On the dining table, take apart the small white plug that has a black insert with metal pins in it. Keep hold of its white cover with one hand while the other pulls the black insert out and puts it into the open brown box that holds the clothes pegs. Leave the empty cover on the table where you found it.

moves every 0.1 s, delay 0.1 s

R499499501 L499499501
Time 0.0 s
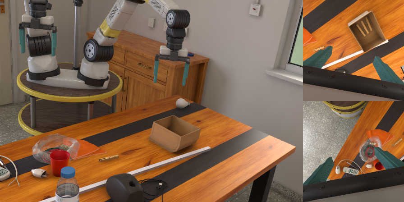C522 R398609606500600500600500501110e363533687 L534627610500600500600500500110e488544683

R500503498500498500500
R501509492500495500460
R504520482499491500460
R508531471499485499460
R511540463499480499500
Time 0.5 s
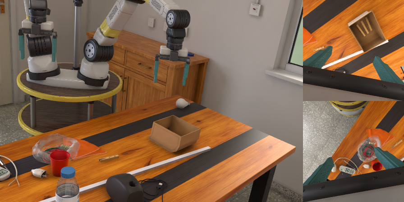C522 R400615599500600500599500511110e365534682 L534627610500600500600500501110e488544683

R512544459498478499500
R513546457497477499473
R512546456497477499500
R513547456498476499500
R513547456498476499500
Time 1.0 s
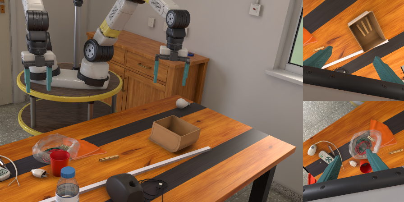C522 R407640576501600498586500552066e372546658 L534627610500600500600500500110e488544683

R513547456497477499500
R513546456497477498500
R514546456498477498500
R513546456498477499500
R512545461498479499500
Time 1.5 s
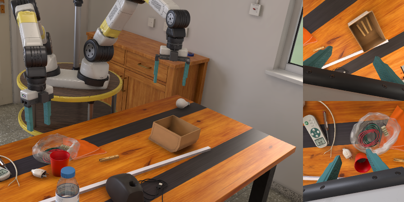C522 R414666551505600498555499584066e377571633 L534627610500600500600500501110e487544684

R509542468498483498500
R506536477499488499500
R503531487499493499500
R502527495498496499500
R499523498
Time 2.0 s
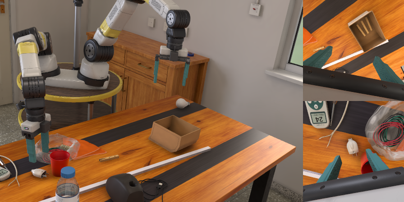C522 R418688537507600499533499595066e384600620 L534627610500600500600500500110e487544684

R499517500499500500500
R499511502
R499506502
hold
hold
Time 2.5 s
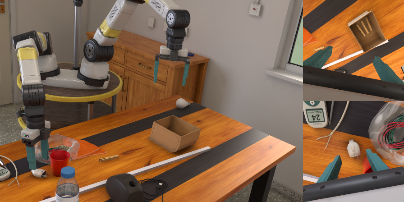C522 R418693537507600497532500595066e384603619 L534627610500600500600500501110e487544684

hold
hold
R499506503
R499508504
R498509505
R498510506
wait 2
R498507505
R498505504
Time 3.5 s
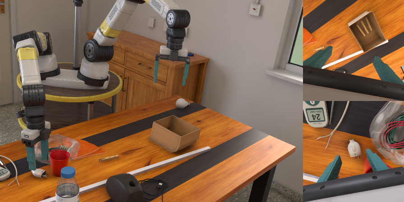C522 R418694536507600497532501595066e384603619 L534627610500600500600500501110e487544684

R498504504
hold
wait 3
R498502505
hold
R498501505
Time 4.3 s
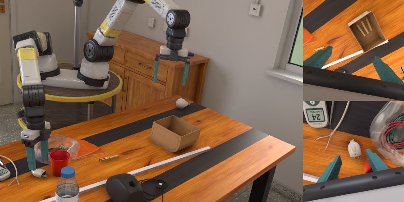C522 R418694536507600497532501595066e384603619 L534627610500600500600500501110e487544684

hold
hold
hold
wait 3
R499500504501500500500
hold
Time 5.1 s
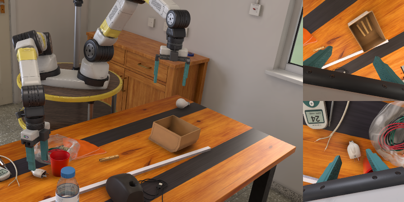C522 R416695537506600498532500595066e383603619 L534627610500600500600500500110e488544683

hold
hold
R501498501
hold
hold
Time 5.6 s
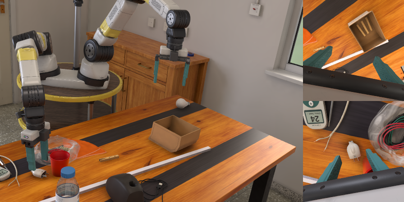C522 R418694537507600498532500595066e383603619 L534627610500600500600500501110e487544684

hold
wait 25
R499506502500499500486
R498513503500498500500
R498518503500498500500
R498520503
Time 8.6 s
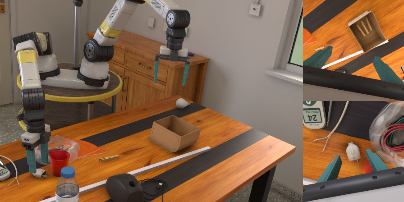C522 R418698538507600498530500595064e383605619 L534627610500600500600500501110e487544684

R499516502
R499509501
R499504501
hold
hold
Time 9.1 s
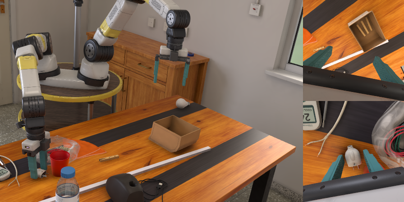C522 R418705538507600498530500595052e384609618 L534627610500600500600500501110e487544684

hold
R499499502500499500500
R499499502500499500460
R499499501500500500460
R499499501500500500460
hold
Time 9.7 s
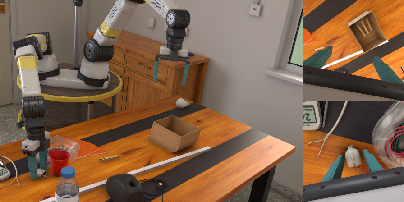C522 R418705538507600498529500596052e384609618 L534627610500600500600500501110e487544684

hold
hold
hold
R499499501499500500460
R499499501499500500490
R499499502500500500490
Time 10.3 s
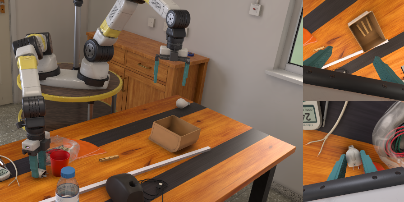C522 R418705538506600498529500596037e384609618 L534627610500600500600500501110e487544684

R499499502500500500490
hold
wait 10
R499497501
R500495500
R500495500
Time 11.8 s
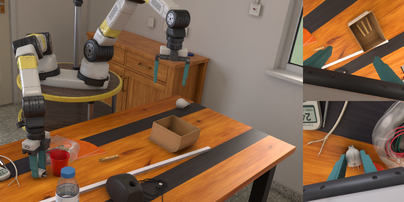C522 R417704538506600498529500596037e384608618 L534627610500600500600500501110e487544684

hold
hold
R499491501 L492502498500500502460
R499480501 L484506494500499505460
R499464501 L472512487499498510460
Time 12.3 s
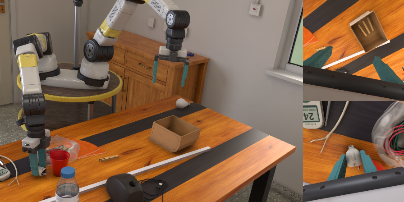C522 R418701537506600497529501596037e384608618 L532628609497600500600503501110e488544683

R500452502500500499500 L460516480499498515500
R503448505500499498500 L452520476499498518460
R508451510500497495500 L449521475499498519460
R519462522498494489500 L448522474498498519460
R531473533496491483500 L448521474498497519469
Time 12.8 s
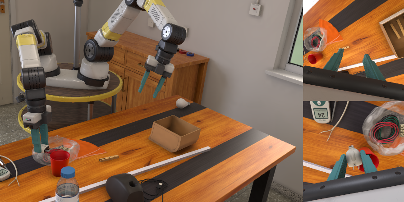C522 R421676540512599496526500597037e381593622 L509639597468595499595532504043e492550676

R542484543496487477500 L447521474498497520500
R548492550498485473500 L448521473497497520500
R549496552499485472500 L450520474497497519500
R547496550500486472500 L453519477497498517500
R539495543501488476500 L458520481498498513500
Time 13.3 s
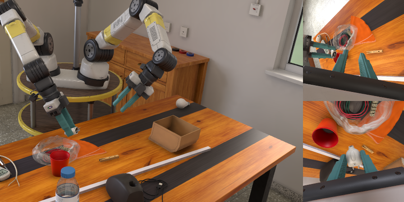C522 R446670564554584499501500600037e362576629 L481651583436577494577564508030e499561665

R529495533501490482500 L464520486498498509500
R518497521501494488500 L474515492498499505500
R508498511501497493500 L485510497499499502500
R502499505 L493504500
R500500502 L498501500
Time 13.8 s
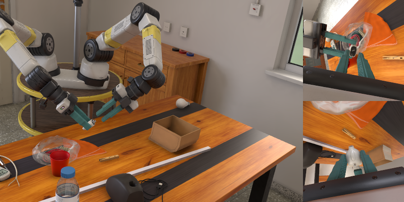C522 R458669576572569508489501599037e350585626 L466659577428568492568573508022e501568659

L499499501
L499499501
hold
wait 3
L499498502
hold
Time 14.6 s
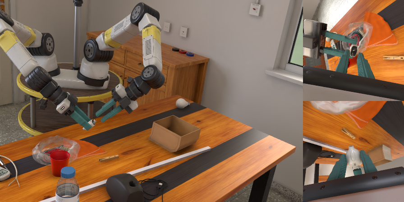C522 R458669576573568508489500599037e350585626 L466659577428569492568573508022e501568659

hold
hold
L495502501
L492505500
L489508500501500501500
L489509499501499500500
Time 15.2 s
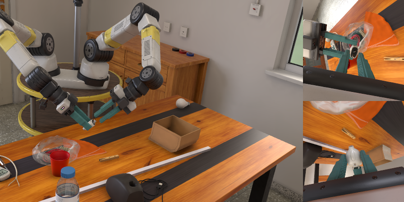C522 R458669576573568508489500599037e350585626 L464661577428568492568573508022e501568658

L491507499
L494503501500499500500
L497501501
hold
hold
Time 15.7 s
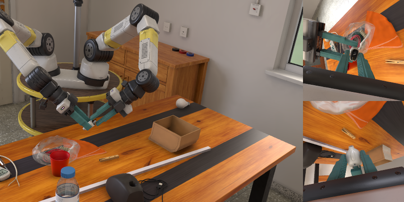C522 R458669576573568508489500599037e350585626 L461664577427568491568573510022e501569657

L499499501500500500478
hold
hold
hold
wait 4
L500497502
